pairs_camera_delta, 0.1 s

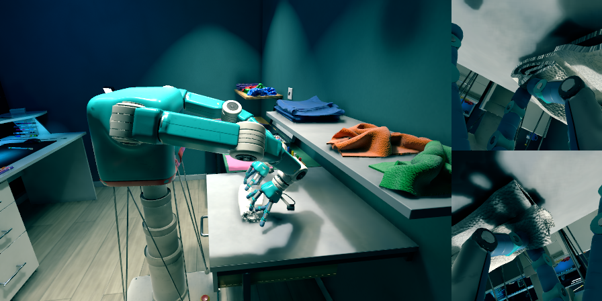R 107 221 891, -65 72 21, -73 -53 -43, 1, tips 0 -7 120, 85 0 118, 0 8 126, -75 0 122. L 98 150 1097, -65 73 22, 76 65 7, 0, tips 0 10 121, 76 0 122, 0 -3 125, -75 0 122. Base. Camera 1298, -3 -94 -33

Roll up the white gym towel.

R: position x=-1 y=+0 z=+0 rotation rx=+0.2 ry=+0.1 rz=-0.4 grip=-1 thumb thumb_x=+0 thumb_y=+22 thumb_z=-17 index index_x=+1 index_y=+0 index_z=+0 middle middle_x=+0 middle_y=-41 middle_z=-42 ring ring_x=-1 ring_y=+0 ring_z=+0 | L: position x=-2 y=-2 z=-1 rotation rx=+0.2 ry=+0.5 rz=-1.5 grip=+1 thumb thumb_x=+0 thumb_y=-24 thumb_z=-18 index index_x=+0 index_y=+0 index_z=+0 middle middle_x=+0 middle_y=+40 middle_z=-42 ring ring_x=-1 ring_y=+0 ring_z=+0 | base forward=+0 left=+0 turn_left=+0.0
